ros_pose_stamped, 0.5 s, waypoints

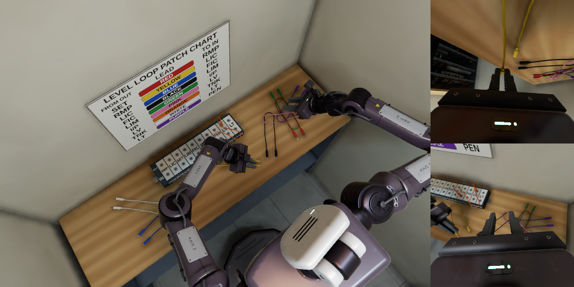R 499 -381 238, 67 25 -70, 34 -94 0, 29. L 423 -161 68, -39 -51 -77, 73 -68 8, 9. Base. Camera 140 148 1319, 34 -17 -93, -57 -82 -5
right_pose: {position: {x: 0.4988, y: -0.3813, z: 0.2376}, orientation: {x: -0.909, y: -0.161, z: -0.379, w: 0.069}}
right_gripper: {position: 0.0286}
left_pose: {position: {x: 0.4233, y: -0.1615, z: 0.0683}, orientation: {x: 0.866, y: 0.365, z: -0.295, w: 0.170}}
left_gripper: {position: 0.0093}
base: {forward: 0.0000, left: 0.0000, turn_left: 0.000}

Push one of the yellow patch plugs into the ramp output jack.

right_pose: {position: {x: 0.4979, y: -0.3814, z: 0.2376}, orientation: {x: -0.909, y: -0.161, z: -0.379, w: 0.069}}
left_pose: {position: {x: 0.4411, y: -0.1391, z: 0.2131}, orientation: {x: 0.946, y: 0.253, z: -0.041, w: 0.197}}
left_gripper: {position: 0.0004}
base: {forward: 0.0001, left: 0.0001, turn_left: 0.000}
